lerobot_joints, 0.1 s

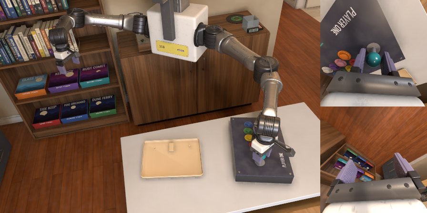R joints 116 56 -102 93 105 -97 122, 534 -360 1090, 1 2 -100, 100 7 2, 94. L joints 89 63 -93 52 -88 87 56, 550 647 919, 0 0 -100, 92 -39 0, 41. Torso joints 335. Base. Camera 1331 727 1860, -62 -43 -66, -49 86 -10
{"right_j1.pos": 115.5, "right_j2.pos": 56.1, "right_j3.pos": -102.3, "right_j4.pos": 92.8, "right_j5.pos": 104.8, "right_j6.pos": -97.1, "right_j7.pos": 122.0, "right_grip.pos": 100, "left_j1.pos": 89.2, "left_j2.pos": 63.3, "left_j3.pos": -92.8, "left_j4.pos": 52.4, "left_j5.pos": -88.0, "left_j6.pos": 86.8, "left_j7.pos": 56.3, "left_grip.pos": 43, "t1.pos": 335.0, "forward.pos": 0.0, "left.pos": 0.0, "turn_left.pos": 0.0}

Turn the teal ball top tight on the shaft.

{"right_j1.pos": 115.5, "right_j2.pos": 56.1, "right_j3.pos": -102.3, "right_j4.pos": 92.8, "right_j5.pos": 104.8, "right_j6.pos": -97.1, "right_j7.pos": 122.1, "right_grip.pos": 100, "left_j1.pos": 89.0, "left_j2.pos": 63.3, "left_j3.pos": -92.5, "left_j4.pos": 52.5, "left_j5.pos": -88.3, "left_j6.pos": 86.8, "left_j7.pos": 70.8, "left_grip.pos": 24, "t1.pos": 335.0, "forward.pos": 0.0, "left.pos": 0.0, "turn_left.pos": 0.0}
